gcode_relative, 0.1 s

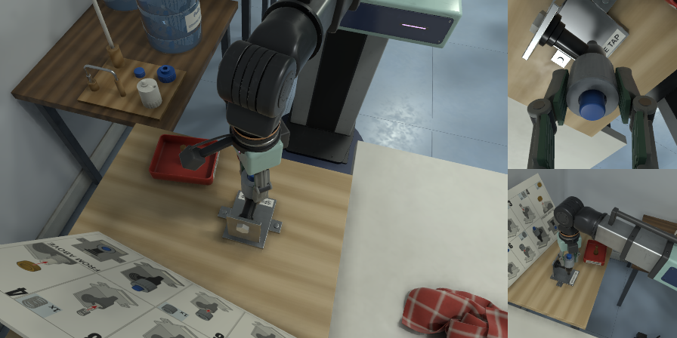R 638 -105 117, 0 0 -100, -76 -65 0, 41. Camera 922 -32 617, -52 -13 -84, -28 96 2

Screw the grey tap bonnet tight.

G91 G1 X0.0 Y0.0 Z0.0 A0.0 B0.0 C-1.9 S1.4
